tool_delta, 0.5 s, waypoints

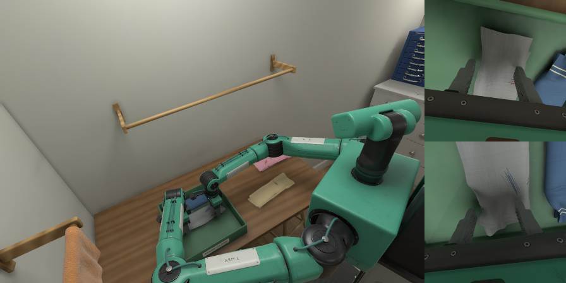R -104 908 649, -1 100 0, -47 0 88, 60. L -251 907 571, -1 100 0, -46 -1 89, 60. Base. Camera 1730, -8 60 80, 99 13 0

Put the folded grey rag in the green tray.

R500500451 L501500451500500500500 B500500500
